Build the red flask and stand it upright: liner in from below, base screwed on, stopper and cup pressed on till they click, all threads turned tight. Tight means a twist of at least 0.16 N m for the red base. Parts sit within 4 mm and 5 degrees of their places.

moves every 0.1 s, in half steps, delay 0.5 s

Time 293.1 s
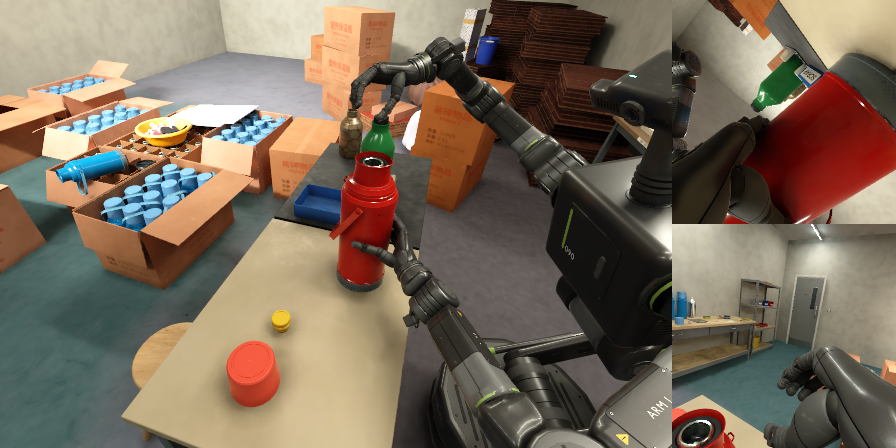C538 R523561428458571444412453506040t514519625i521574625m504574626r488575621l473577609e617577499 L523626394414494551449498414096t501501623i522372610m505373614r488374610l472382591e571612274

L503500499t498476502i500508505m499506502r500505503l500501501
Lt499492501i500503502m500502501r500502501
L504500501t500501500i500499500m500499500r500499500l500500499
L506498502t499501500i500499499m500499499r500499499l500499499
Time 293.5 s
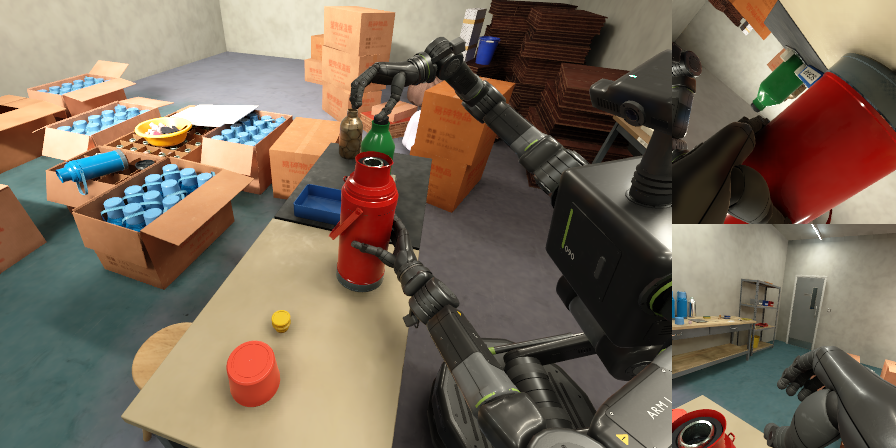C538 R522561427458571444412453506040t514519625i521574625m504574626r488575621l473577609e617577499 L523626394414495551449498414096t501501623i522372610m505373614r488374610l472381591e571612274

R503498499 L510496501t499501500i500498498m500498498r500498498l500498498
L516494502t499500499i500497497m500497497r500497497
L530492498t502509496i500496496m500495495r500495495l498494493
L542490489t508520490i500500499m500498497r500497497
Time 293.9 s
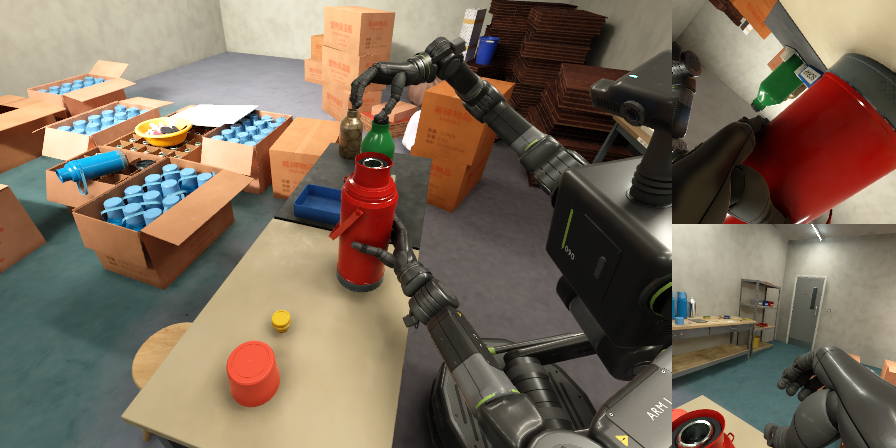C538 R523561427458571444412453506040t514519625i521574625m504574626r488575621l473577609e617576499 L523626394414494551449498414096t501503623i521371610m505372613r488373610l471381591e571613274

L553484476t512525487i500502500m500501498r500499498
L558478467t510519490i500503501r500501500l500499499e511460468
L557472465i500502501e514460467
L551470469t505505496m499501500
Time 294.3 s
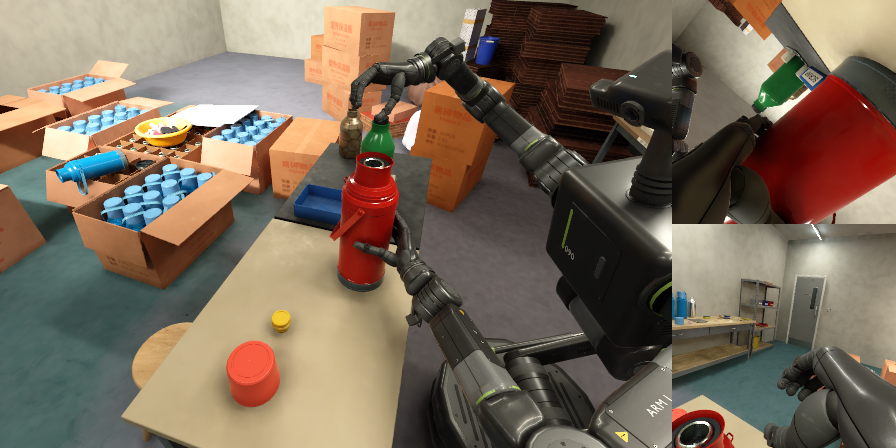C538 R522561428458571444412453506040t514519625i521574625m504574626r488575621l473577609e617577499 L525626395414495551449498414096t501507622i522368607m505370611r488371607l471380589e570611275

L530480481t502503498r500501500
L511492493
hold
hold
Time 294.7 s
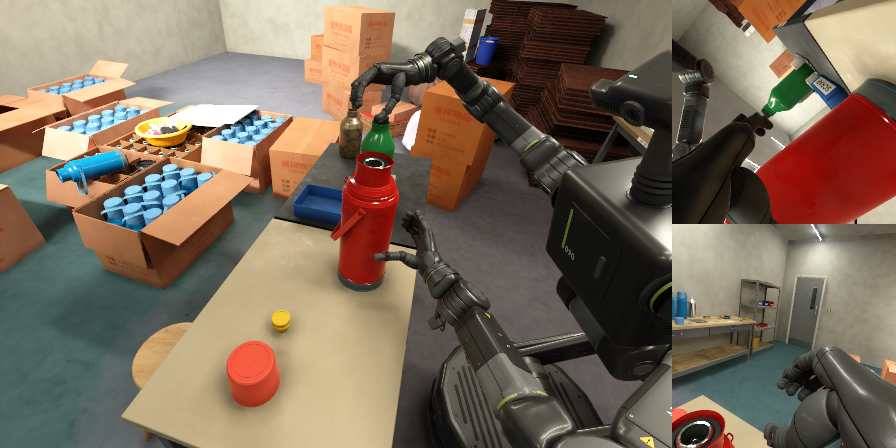C538 R523561428458571444412453506040t514519625i521574625m504574626r488575621l473577609e617577499 L537622390414494551449498414096t512531610i521370607m505370608r487369605l470376584e572605270

hold
hold
hold
L501498496
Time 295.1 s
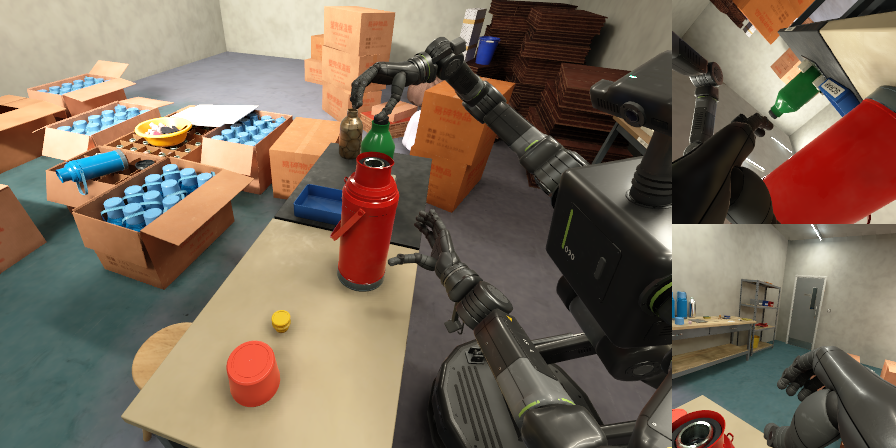C538 R523561428458571444412453506040t514519625i521574625m504574626r488575621l473577609e617577499 L542619387414495551449498414096t514535608i521371608m504371608r487370605l470376584e574601266

hold
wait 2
L507498487504500489500t501495505i500506505m500505505r500505504l502505506
L509502474509500475500t501489509i500511509m500510509r500510509l502510510
L512504460515500463500t500489509i500512510m500512510r500511509l502511511
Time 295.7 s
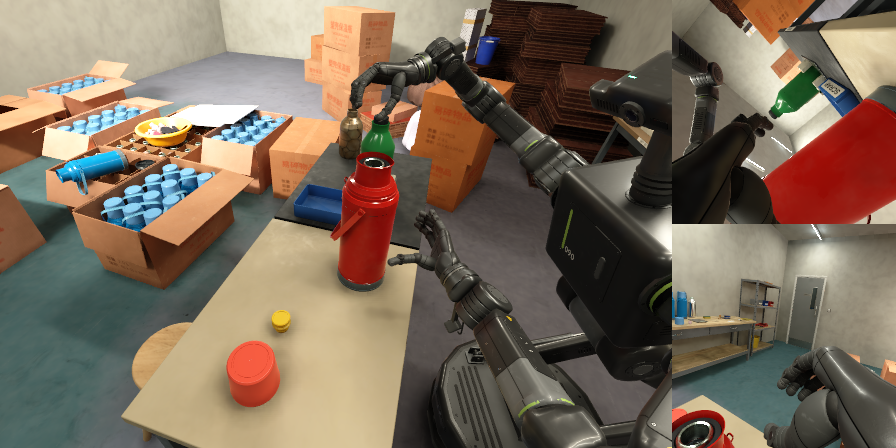C538 R523561428458571444412453506040t514519625i521574625m504574626r488575621l473577609e617577499 L542619387414495551449498414096t514535607i521371608m504371608r487370605l470376584e574601266

L510506455520498456500t500491506i500512509m500512509r500511509l501511509
L501506456520494454500t500495503i500513508m500513508r500512508l500510508
L489508460518492453500t500496502i500514507m500513506r500512507l500510507
L477508462518490453500t500497502i500514505m500513504r500513504l500510506e528506476
L468508465518488455500t500495502i500512502m500512501r500513502l500510505
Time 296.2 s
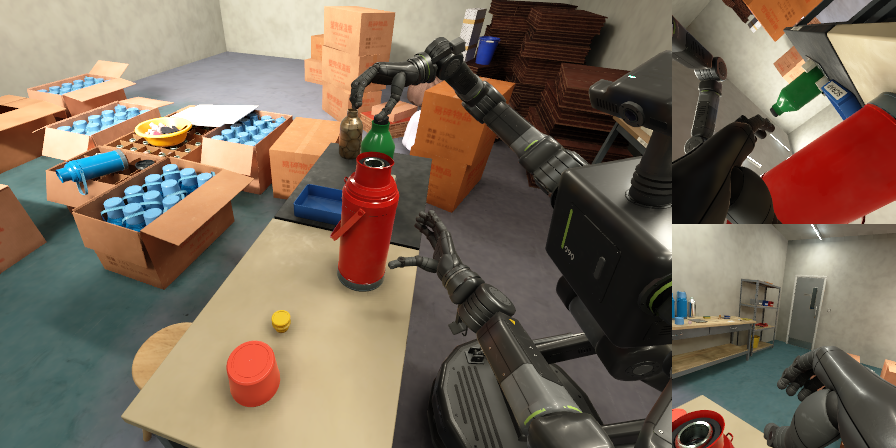C538 R523561428458571444412453506040t514519625i521574625m504574626r488575621l473577609e617577499 L543620384414501551449505414096t515530612i521376612m504375613r488375609l471380590e576602263

L460506469518486455500t500492504i500509501m500511500r500511500l500506503
L455508471516484455500t500490504i500510500m500512500r500512500l500502501
L446508473515482457500t500489503i500505500m500506500r500510500
L441508475515480457500t500489502i500504500m500505500r500505500l500503502
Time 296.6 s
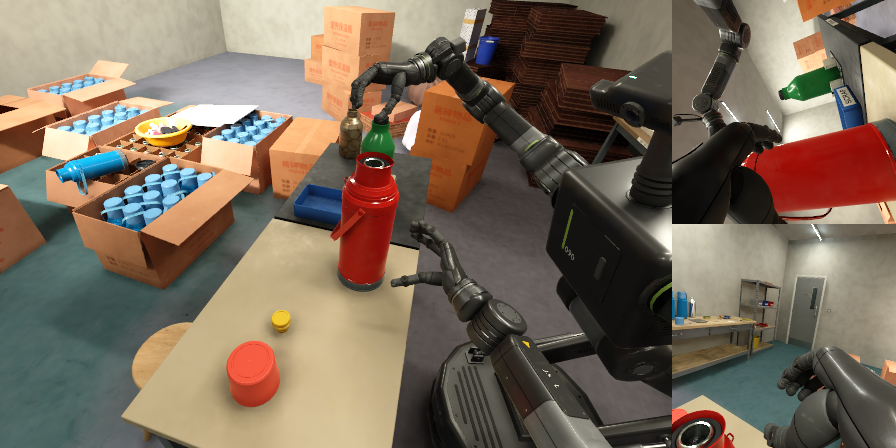C538 R523561427458571444412453506040t514519625i521574625m504574626r488575621l473577609e617577499 L543623375416523550459533415096t515521618i521392623m504391624r488390620l472394601e585607254

L438508478513478458500t500491501i500504500m500504500r500503500l500500501
L435510481510476459500t500489500l500501501
L431510484510474459500t500494501m500501500l500505502
L429510486510472459500t501479500i499511500m500506500l500507503e465450532
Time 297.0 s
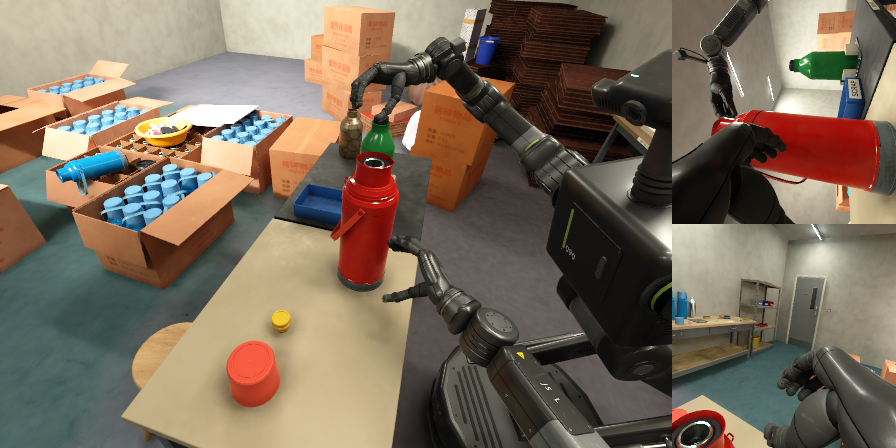C538 R523561427458571444412453506040t514519625i521574625m504574626r488575621l473577609e617577499 L534626368423544546483554418092t515513623i521406626m504406625r488405621l472403606e588607251

L428510488508470460500t500498500i499500500m500501500l500503501e463444538
L427510489506468460500t500500499i500498500l500502501
L431512491505468461500m500497500
L431512491502466463500
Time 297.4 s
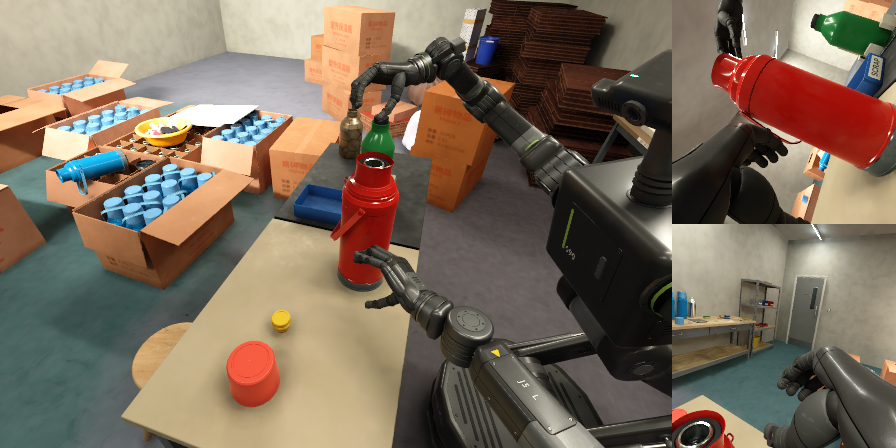C538 R523561427458571444412453506040t514519625i521574625m504574626r488575621l473577609e617577499 L521629363433563540514563424073t515500625i521412626m504412625r488411622l472404606e585602253

L434514494502464465500
L438514495499464466500e467444577
L442516497497462465500e469442589
L446512496496462469500
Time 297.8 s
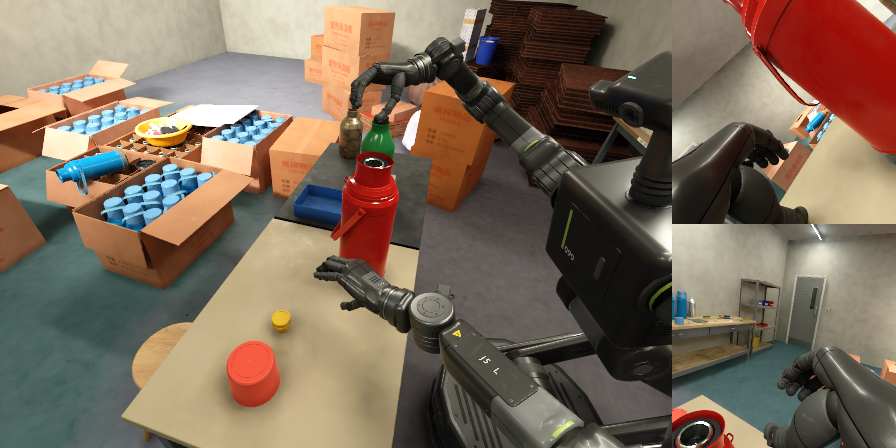C538 R522561427458571444412453506040t514519625i521574625m504574626r488575621l473577609e617577499 L505633361448580531549558435061t515491625i520415626m504414625r488412622l472410609e577591261

L453514496494462468500
L458518498492460468500
L468516501491460471500
L480518502490462475500e478534569
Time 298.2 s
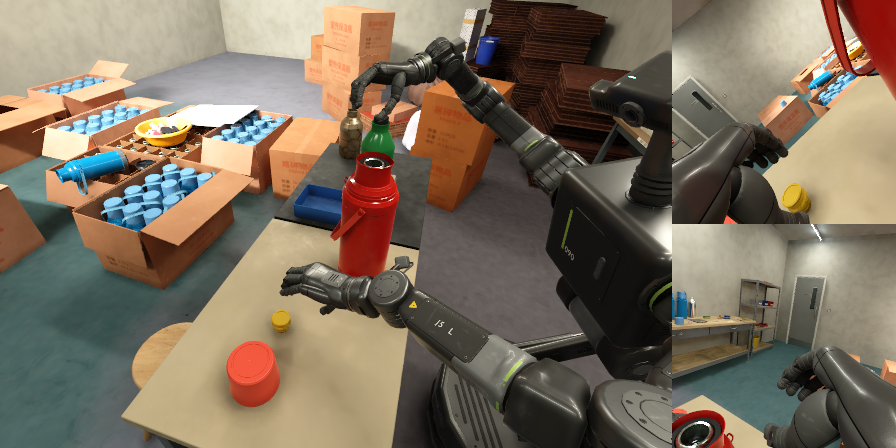C538 R523561427458571444412453506040t514519625i521574625m504574626r488575621l473577609e617577499 L491637359465591521578541452065t515493624i521413626m504413625r488412622l472410609e570579275

L489514500490470480500e481542553
L494512500493478485500e487538542
L498506499496488492500e493522525
hold
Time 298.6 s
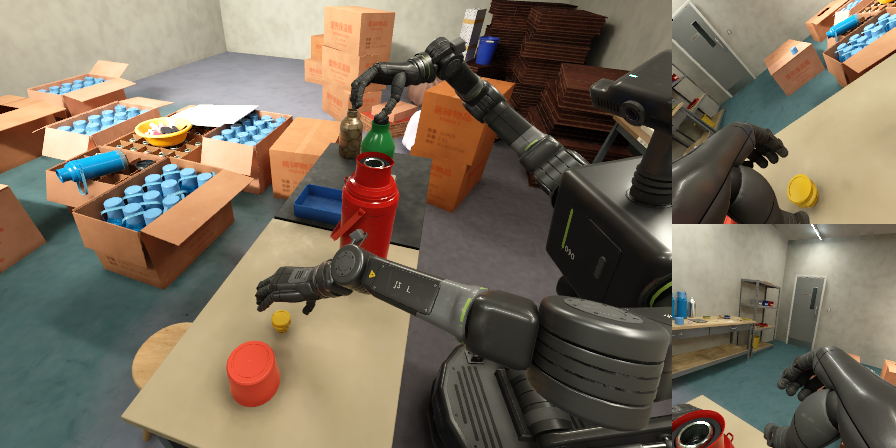C538 R523561428458571444412453506040t514519625i521574625m504574626r488575621l473577609e617577499 L481641358484598509596518477066t515493624i521413626m504412625r488412622l472410609e565573293

hold
L501514498t500497500i500502500m500503500r500503500l500502500
L498530499t500494500i500504500m500505500r500505500l500504500
L498536499i500504500m500505500r500505500l500505500
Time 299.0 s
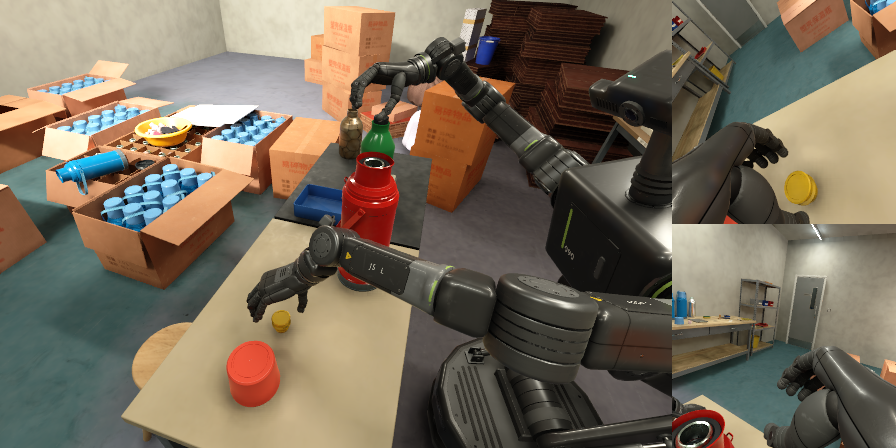C538 R522562428458572444412453506040t514519625i521574625m504574626r488575621l473577609e617577499 L478645358499600501600501499066t515493624i521413626m504412625r488412622l472410609e561580305

L500528500500500500500t500495500i500504500m500505500r500505500l500505500
L503516499t500496500i500505500m500505500r500505500l500505500
Lt500496500m500505500r500505500l500505500
Lt500496500i500505500m500505500r500505500l500505500
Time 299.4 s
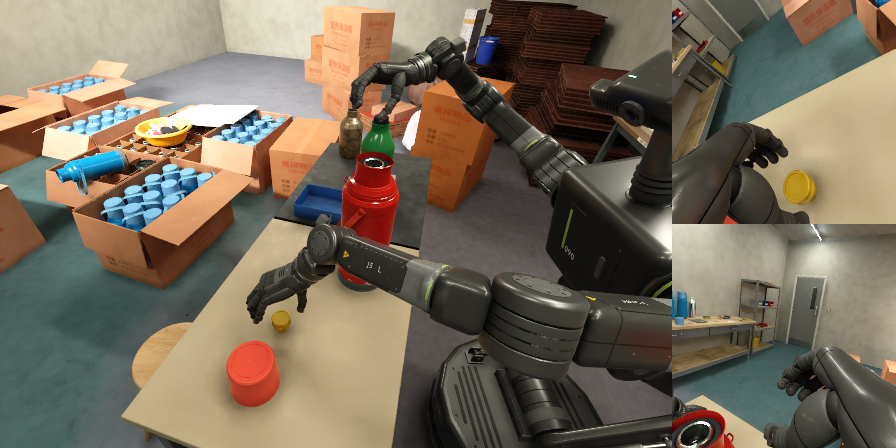C538 R523561427458571444412453506040t514519625i521574625m504574626r488575621l473577609e617577499 L477646358500600500600500500065t515493624i521413626m504413625r488412622l472411609e561581306

Lt500496500i500505500m500505500r500505500l500505500
Lt500496500i500506500m500505500r500505500l500505500
Lt500496500i500506500m500505500r500505500l500505500
Lt500496500i500506500m500505500r500505500l500505500
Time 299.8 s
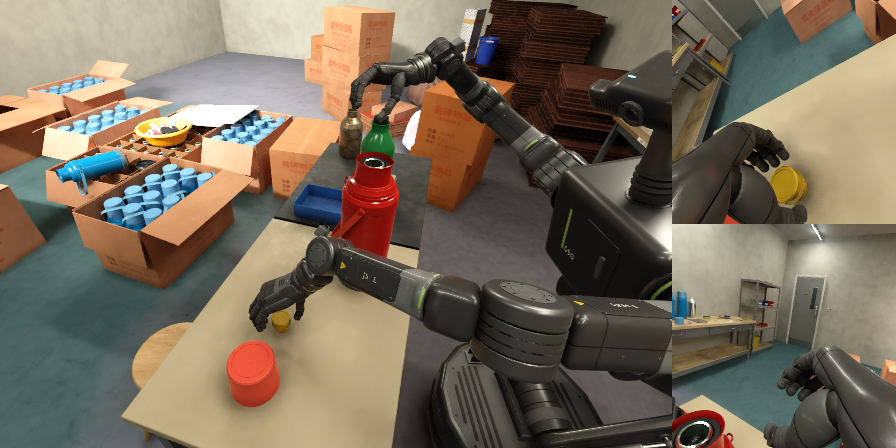C538 R522561428458571444412453506040t514519625i521574625m504574626r488575621l473577609e617577499 L477652359500600500600500500052t515487624i521419626m504419625r488419622l472417609e560585307

Lt500496500i500506500m500505500r500505500l500505500
L503492497t500501500i500506500m500500499r500505500l500505500
L503468499i500504500m500499500r500505500l500505500
L503440499500504500500t500489498i500505499m500503499r500505500l500504500
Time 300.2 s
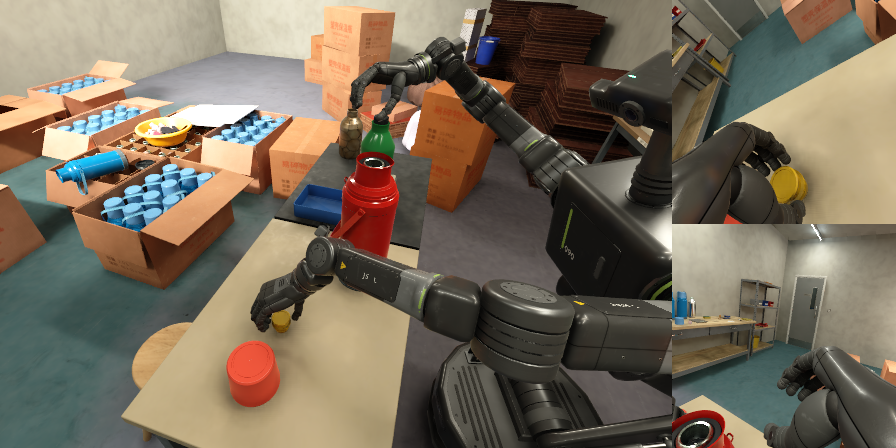C538 R523561428458571444412453506040t514519625i521574625m504574626r488575621l473577609e617577499 L477652358500600500600500500041t515482624i521425626m504426625r488425622l473424609e560585307

L504412501500506500500t501478495i500508497m500506498
L506396502500508500500t501482497i500506498m500505499e511452500
L509386505500508500500t501483497i499508498m500506499
L513384507500508500500t501483496i499510497
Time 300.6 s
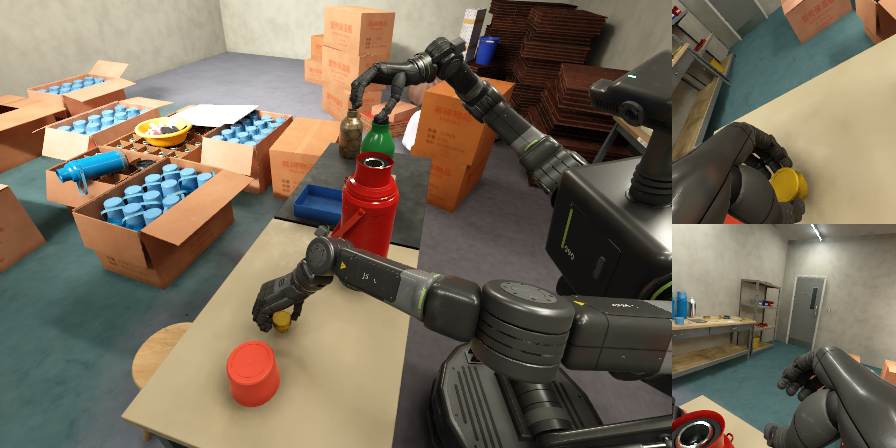C538 R523561428458571444412453506040t514519625i521574625m504574626r488575621l473577609e617577499 L477652358500600500600500500036t516481625i521431626m504429626r488431622l473430609e560585307

L516390508500508500500m501507498
L516390510500508500500
L520390515500510500500e514456520
L525392519500510500500e517456525
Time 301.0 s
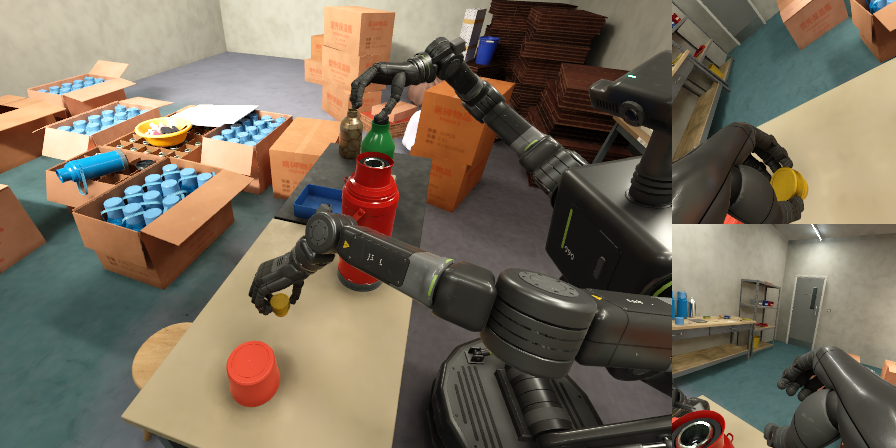C538 R523561427458571444412453506040t514519625i521574625m504574626r488575621l473577609e617577499 L477636359500600500600500497033t516478624i521432625m504429625r488436622l473434609e562577305

L530392523500510500500e518460527
L537396528500510500500e519462530
L543406534500510500500e520462533
L551412541500510500500
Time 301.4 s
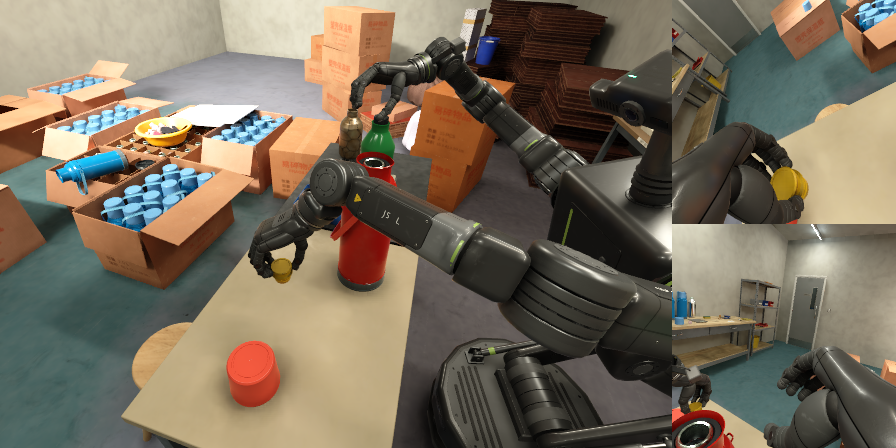C538 R523561428458571444412453506040t514519625i521574625m504574626r488575621l473577609e617577499 L480611361500600500600500491032t516478624i521432625m504429626r488436622l473434609e565567306

L561422551500510500500
L569432558500512500500
L574446562500512500500
L576460563500510500500
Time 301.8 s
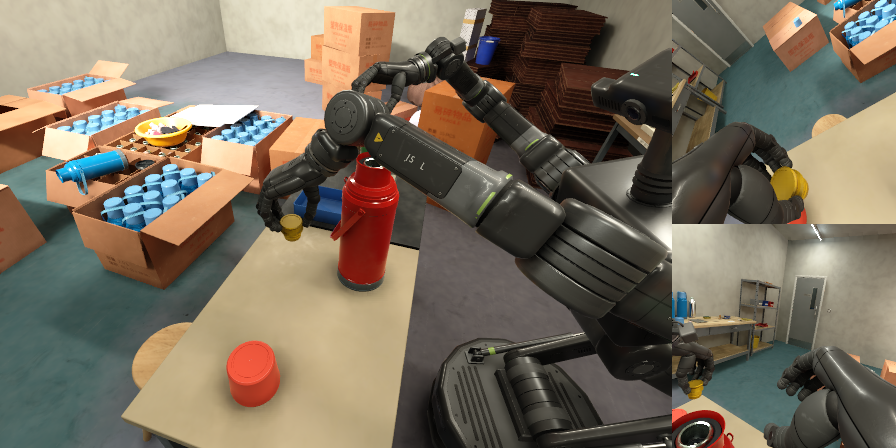C538 R523561428458571444412453506040t514519625i521574625m504574626r488575621l473577609e617576499 L486589366500600500599500483032t516478624i521432625m504429625r488436622l473434609e569558311

L572472559502508501500e522474521
L566482555503508499500e514484520
L559492548501506498500e506498519
L556494545500506500500
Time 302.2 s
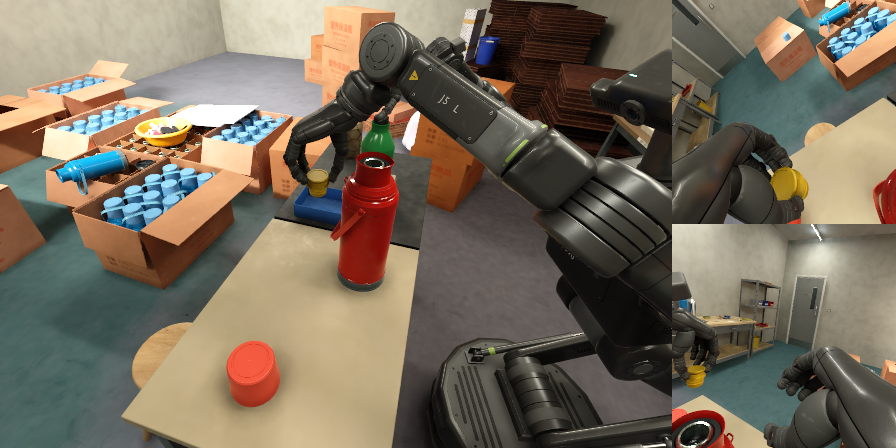C538 R523561428458571444412453506040t514519625i521574625m504574626r488575621l473577609e617576499 L498572377500600500597500475032t516478624i521432625m504429625r488436622l473434609e574549317

L549500541
L542496532500504500500
L524496515
L509496503
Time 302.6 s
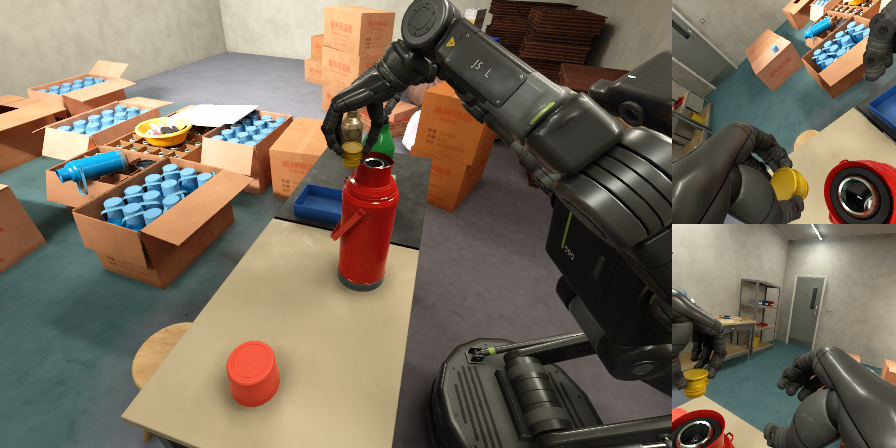C538 R523561428458571444412453506040t514519625i521574625m504574626r488575621l473577609e617577499 L513566391500600500595500468032t516478624i521432625m504429625r488436622l473434609e578544321

hold
hold
hold
hold
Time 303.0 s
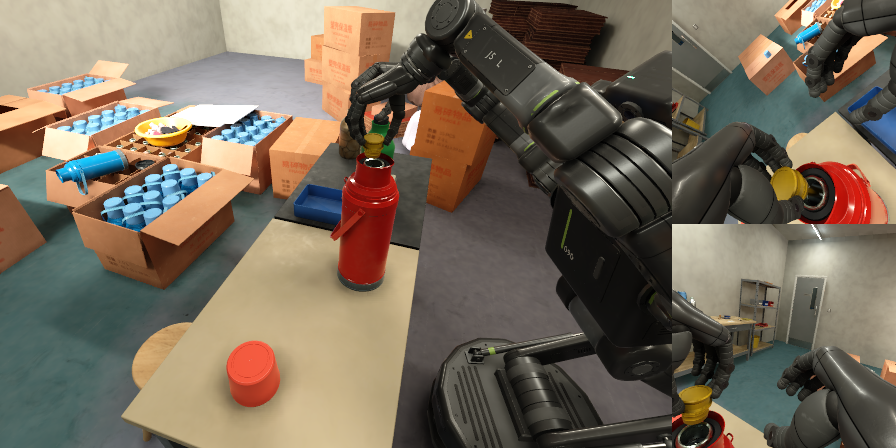C538 R523561428458571444412453506040t514519625i521574625m504574626r488575621l473577609e617577498 L523565400500600500594500465032t516478624i521432625m504429625r488436622l473434609e580543324

L503518499t501478494i500512497m500509497
L501538498t501477494
L499542497502500501500t501476493i499514496m500511496r500502500l500502500
L501534498
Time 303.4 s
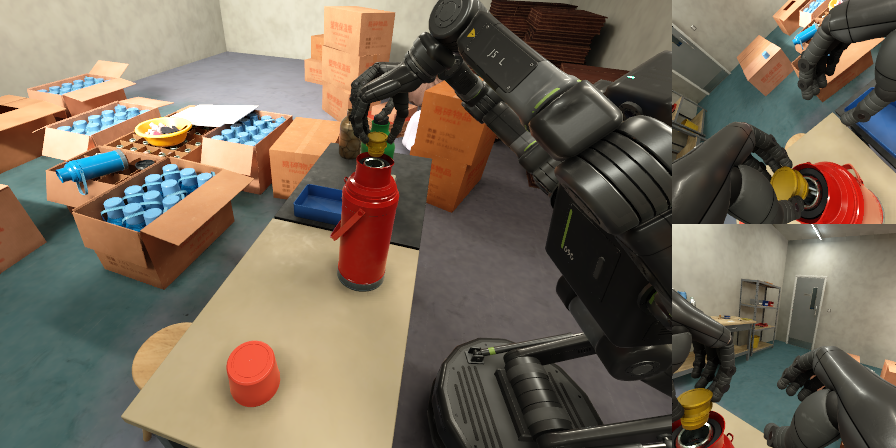C538 R522561427458571444412453506040t514519625i521574625m504574626r488575621l473577609e617577498 L524565401500600500594500465032t516478624i521432625m504429625r488436622l473434609e580543324

L503526499
L503522497m501510497r500504499
L503522497
L501528498t501472492i500515496m501511497r500503499
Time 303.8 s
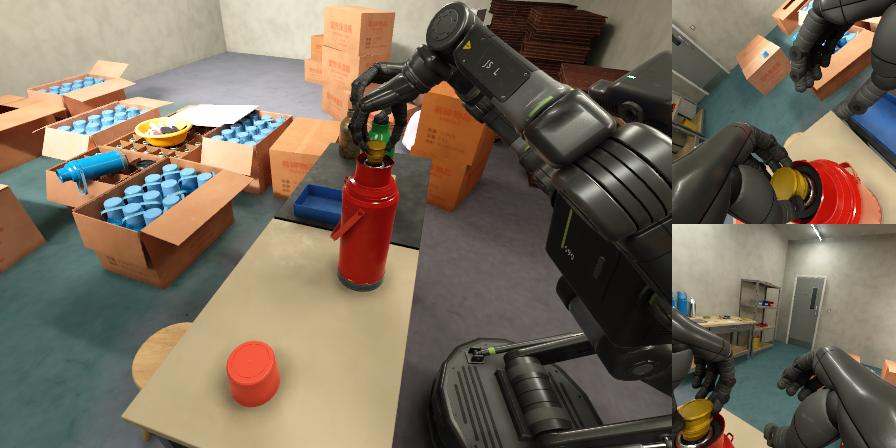C538 R523561428458571444412453506040t514519625i521574625m504574626r488575621l473577609e617577498 L524571401500600500594500465032t516478624i521432625m504429625r488436622l473434609e578544323

L501528498t501469490i500517495m501512497r500502499
Lt503466488i499519494
L500518500r500503499e501500504
L500510500
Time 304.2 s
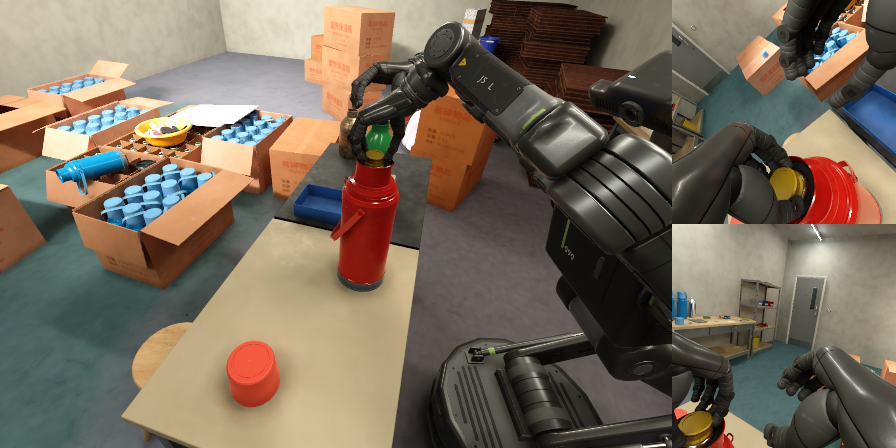C538 R523561428458571444412453506040t514519625i521574625m504574626r488575621l473577609e617577498 L524575401499600501594501465031t516477624i521433625m504429625r488438622l473436609e577546320

L501502498499500497500
L501496498
hold
Lt502465487m501511497r501501500
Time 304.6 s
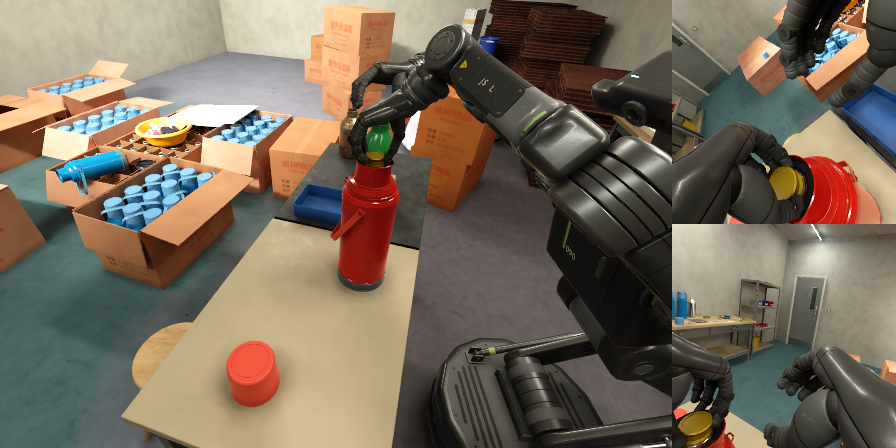C538 R523561427458571444412453506040t514519625i521574625m504574626r488575621l473577609e617577498 L524576401499600501594502465031t516477624i521433625m504429625r487438621l473436609e576547320

hold
hold
L501494498t501473492i500514496m500509498
L501492498t500491498i500505499m500503499r500501500
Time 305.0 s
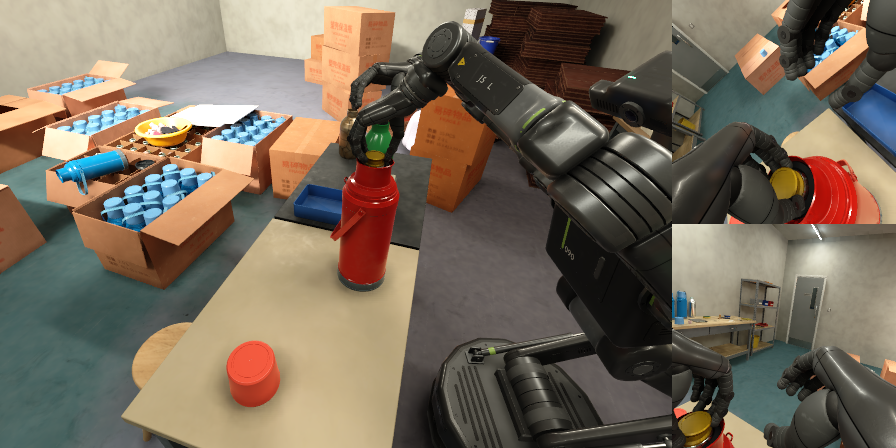C538 R522562428458571444412453506040t514519625i521574625m504574626r488575621l473577609e617577498 L524575401500600500594500465031t517477624i521433625m504430625r487439621l473436609e577546321

L503488499t500501500i500499500m500499500r499500500l500499500
L503482497t500501500r500499500l500498500
L503472497t500501500i499498500m500498500r500497500l500497500
L502470494t500501500i500498500m500498500r500497500l500497500
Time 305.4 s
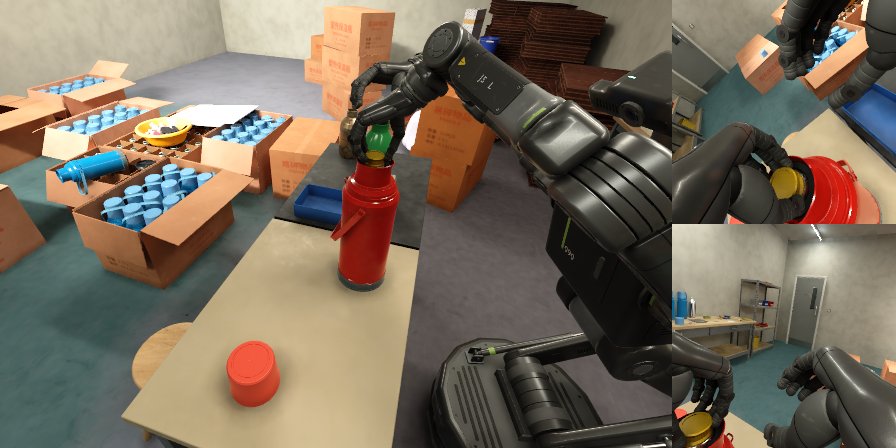C538 R523561428458571444412453506040t514519625i521574625m504574626r488575621l473577609e617577498 L524575401500600500594500465031t517477624i521433625m504430625r488438622l473436609e577546320

L495492477500502500500t500505500i500494500m500494500r500492500l500493500
L484520456t499509500i500489500m500490500r500482500l500484500
L467540436500502500500t498513500i500484500m500485500l499480500
L458550426500502500500t498515500i500482500m500483500r500480500l500481498e480526436
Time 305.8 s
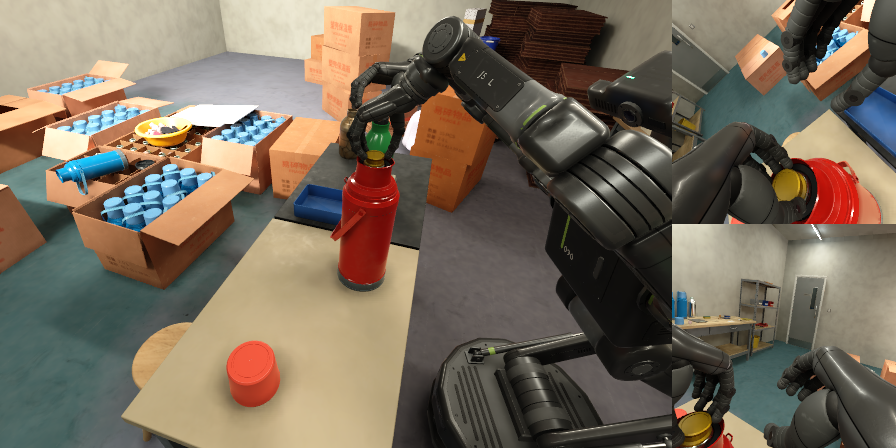C538 R523561428458571444412453506040t514519625i521574625m504574626r488575621l473577609e617577498 L524573401500600500594500465035t517480624i521432625m504428625r487438622l473434609e577545321

L454556425500502500500t499517500i500482500m500482500r500481500l500485496e481528438
L453556428500502500500t500517499i500484500m500482500r500479500l500488495e482534443
L450554430500502500500t500517497i500483497m500483497r500483498l499485493e482540449
L449556427500502500500t500514495i500486495m500486495r500484496l500489494e483542452
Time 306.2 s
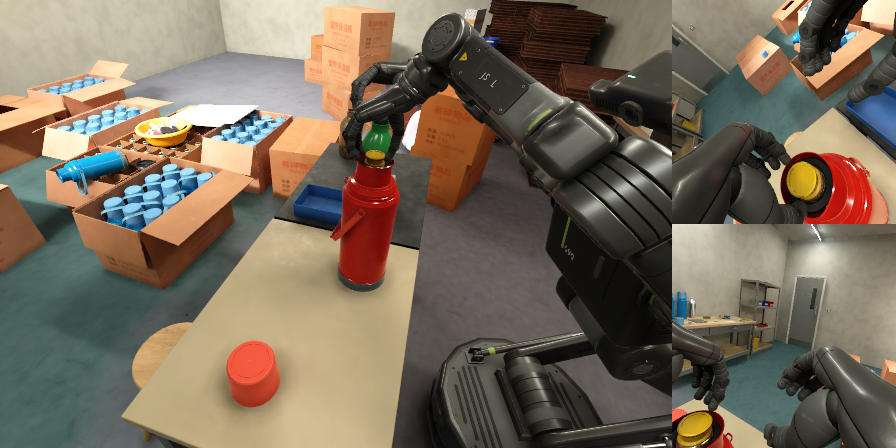C538 R523561428458571444412453506040t514519625i521574625m504574626r488575621l473577609e617577498 L522573395500600500593500464049t517486624i521423626m504420625r487425622l473422610e577546317

L447558426500502500500m500493497l500491494e484544456
L449556429500502500500i500494497e489542458
L450558432500502500500i500494497e489542466
L449558433i500496497
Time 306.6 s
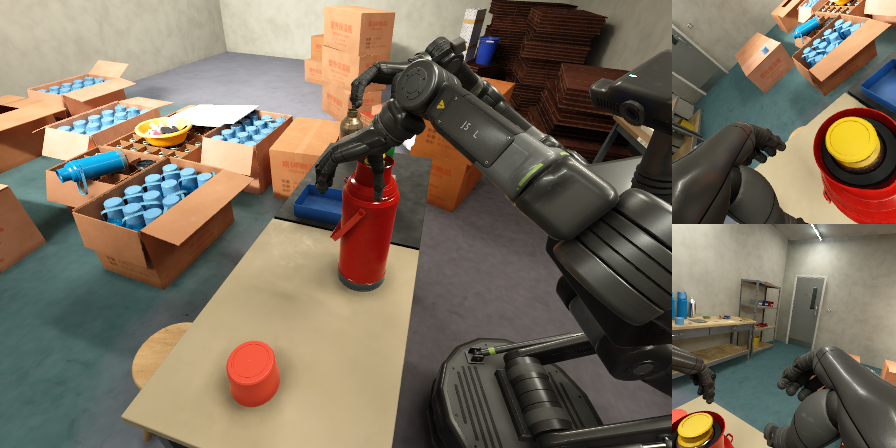C538 R523561427458571444412453506040t514519625i521574625m504574626r488575621l473577609e617576499 L511586380500600500593500462093t515507624i521399626m504397626r487400622l472402605e573552303

L447558433
L447558433500502500500
L449558433
L449560433499502502500
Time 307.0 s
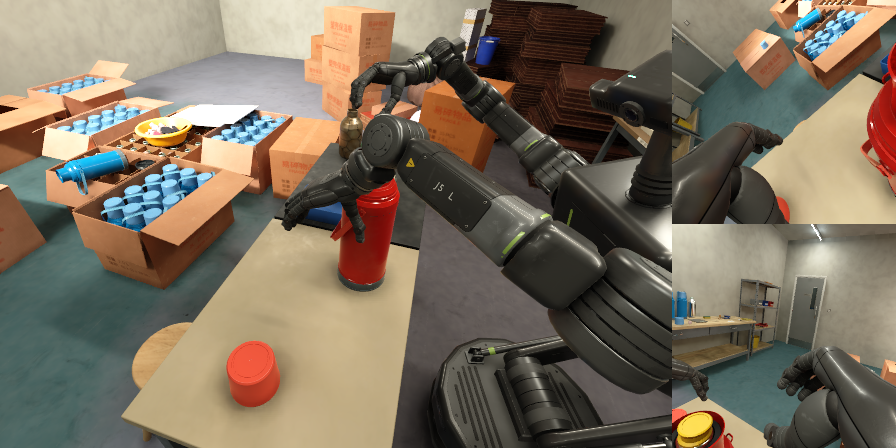C538 R523561427458571444412453506040t514519625i521574625m504574626r488575621l473577609e617577499 L499599364500600500592500461096t515518620i521392623m503388622r487387619l472391599e570561293

L449560433e492542493
L448562435502502501500e489542502
L450562438502502501500
L455564442499502502500
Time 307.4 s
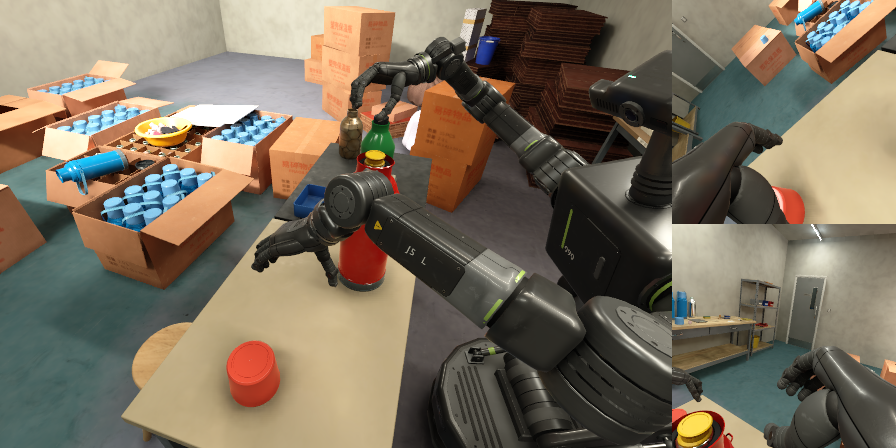C538 R523561428458571444412453506040t514519625i521574625m504574626r488575621l473577609e617577499 L488612350501600500591499460096t515518620i521392623m503388622r487387618l472390598e567570287

L467552456499502502500
L480538472500502500500
L492518487
L499504496
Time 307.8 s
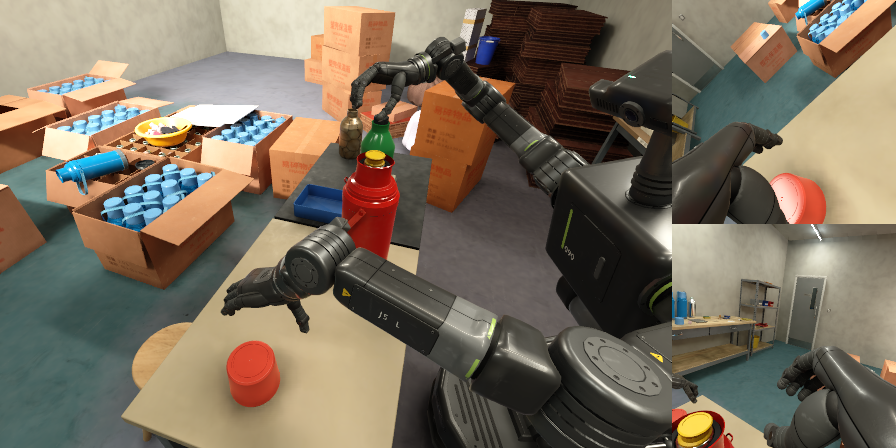C538 R523561428458571444412453506040t514519625i521574625m504574626r488575621l473577609e617577499 L476626336500600500591500458096t515518620i521392623m503388622r487387618l472390598e565580285

L503498499499500502500
hold
hold
L502514501t500499501i500504501m501503501r500503502l500503503
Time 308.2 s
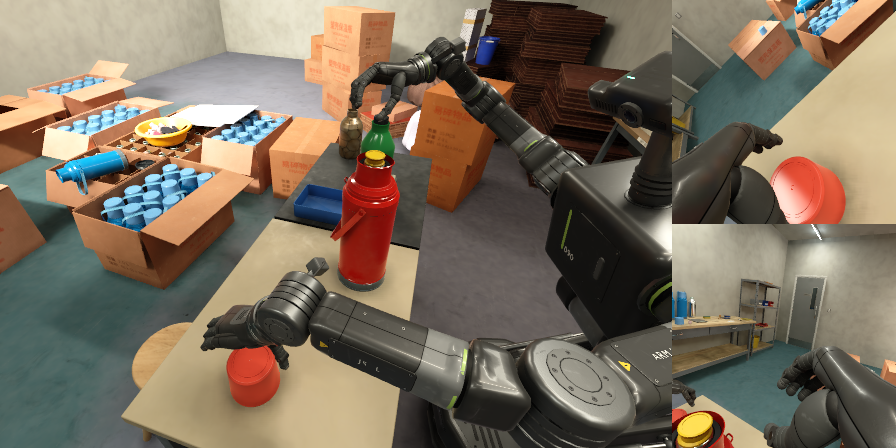C538 R523561427458571444412453506040t514519625i521574625m504574626r488575621l473577609e617577499 L469636328501600500590500457096t515518620i521392623m503388622r487387618l472390598e563589288

L502530501t500496503i500507502m501505503r500505503l500505504
L502540501m500505503r500506503
L502534501t500495503i501502500m500505502r500506502l500505503
L503530499t500493503i501499499m500506501r500506500l500504503
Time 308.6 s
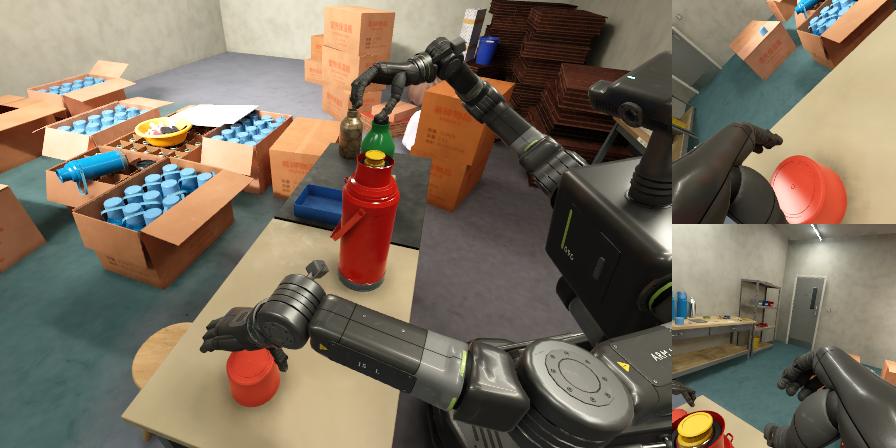C538 R523561428458571444412453506040t514519625i521574625m504574626r488575621l473577609e617577499 L469637328500600500590500457096t515518620i521392623m503388622r487387618l472390598e563589288

L503524499i500494498m500505500r500505500
L503514499i500492498m500505500r500504500
Lt500501500m500505500r500505500l500503502
L503502499m500505500r500505500l500505502
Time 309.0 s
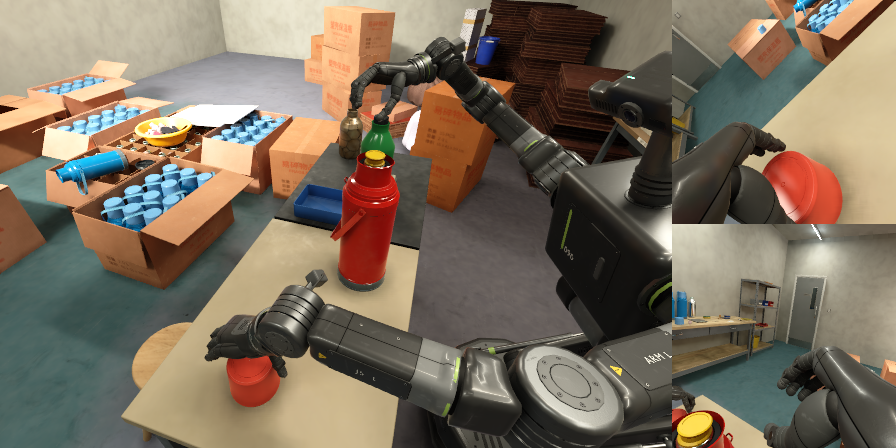C538 R522561428458571444412453506040t514519625i521574625m504574626r488575621l473577609e617577499 L469643328500600500590500457096t515515622i520403627m504392625r487392621l472395602e563592288

Lm500505500r500505500
Lm500505500r500505500l500502501
Lm500505500r500505500l500502501
Lt500501500m500505500r500505500l500507503
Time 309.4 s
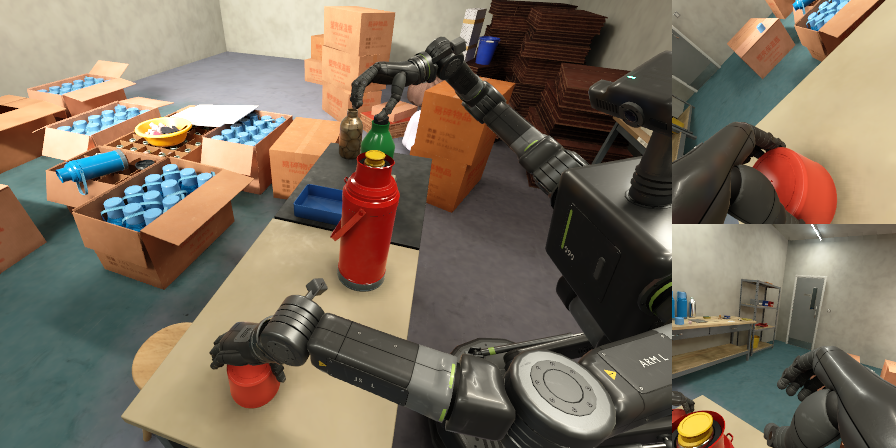C538 R523561428458571444412453506040t514519625i521574625m504574626r488575621l473577609e617577499 L469648328500600500590500457096t515510624i521400626m504399625r487399622l473400605e563595288

Lm500505500r500505500l500502501
Lt500492502i500504501m500501500r500498500l500498499
Lt500474505i500512503m500504500r500497500
Lt501458503i499520503m500509499
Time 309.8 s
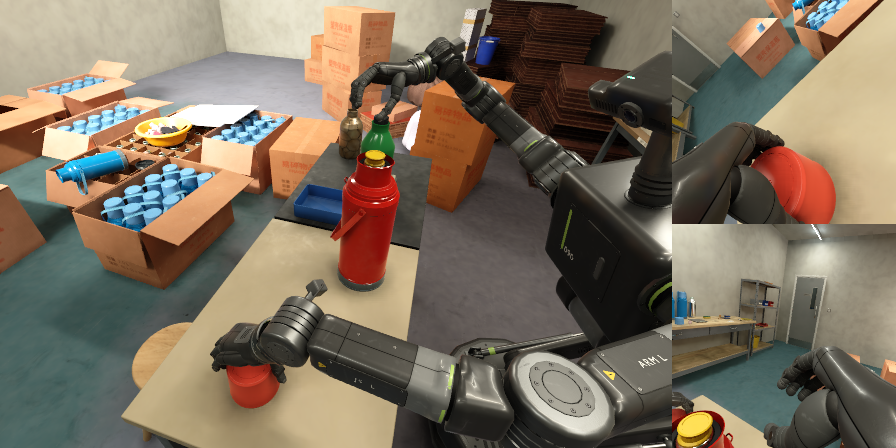C538 R523561428458571444412453506040t514519625i521574625m504574626r488575621l473577609e617577499 L469648328500600500590500457096t515512623i521397625m504405625r487406622l473404607e563595288

Lt501461501i499519503m500514499l499498499
Lt500465500i499521501m501523497r500501500l499499500
Lt500468499m501524497r500504500l499501501
Lm501522497
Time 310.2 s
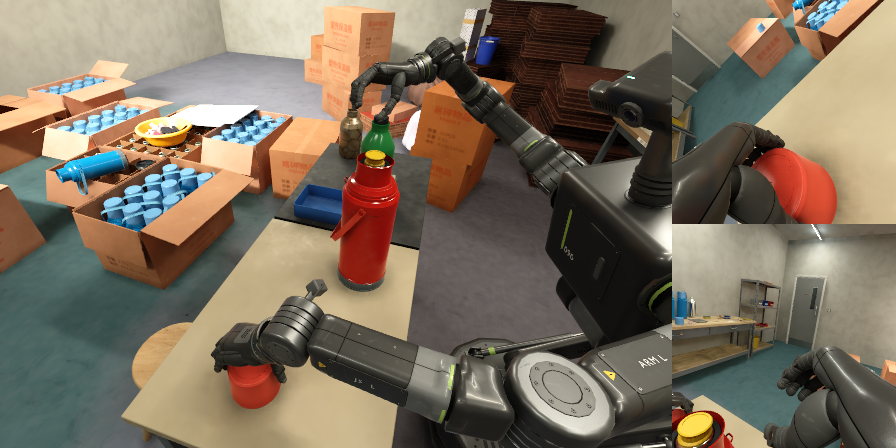C538 R523561427458571444412453506040t514519625i521574625m504574626r488575621l473577609e617577499 L469648328500600500590500457092t515510624i521399626m504407625r487408622l473407608e563595288

Lm501522497
hold
hold
hold
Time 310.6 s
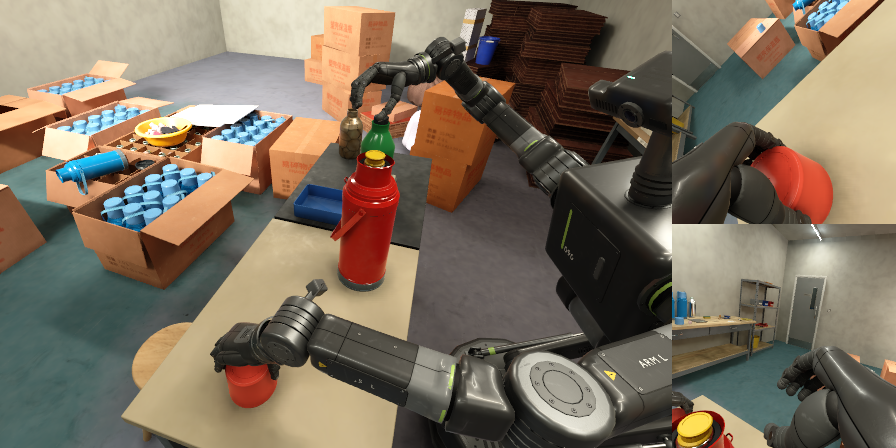C538 R523561428458571444412453506040t514519625i521574625m504574626r488575621l473577609e617577499 L469648328500600500590500457074t515496626i521409628m504406625r487407622l473408608e563595288

L504472499
L508442503e501466504
L509412510
L516398514
L520396522
L523394525500498500500
L527398531e505444515
